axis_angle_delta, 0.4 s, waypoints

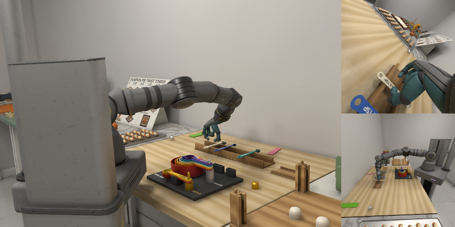R 514 -297 47, 0 0 -100, 68 73 0, 17, tips 14 18 91, 14 60 92, 6 36 62. Base. Camera -895 -378 444, 97 17 -19, 16 -99 -6

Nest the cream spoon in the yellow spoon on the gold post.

position: 0.0 -0.1 -2.0; gripper: 1.7; thumb: 0.0 0.0 0.0; index: 0.0 0.0 0.0; middle: 0.0 0.0 0.0
base: 0.0 0.0 0.0
